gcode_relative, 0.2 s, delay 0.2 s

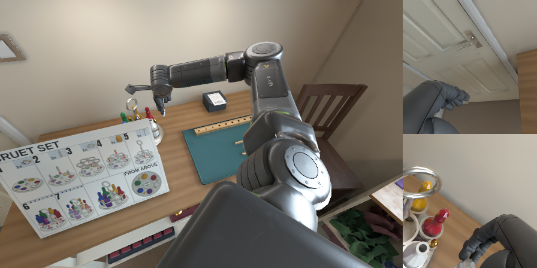R 514 -413 166, -1 0 -100, 83 -56 -1, 13, tips 15 31 124, 24 58 125, 6 62 125, -10 43 56, -22 42 51. L 567 210 458, -1 0 -100, -100 0 1, 96, tips 15 12 123, 21 -106 124, 4 -106 125, -13 -107 122, -28 -104 102. Base. Head -54 46. Camera 52 -66 605, 39 -56 -73, -81 -59 2

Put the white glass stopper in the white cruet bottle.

T1 G91 G1 X9.7 Y11.9 Z-0.3 A0.0 B0.0 C0.0 S0.0
T2 G91 G1 X0.4 Y0.5 Z-0.2
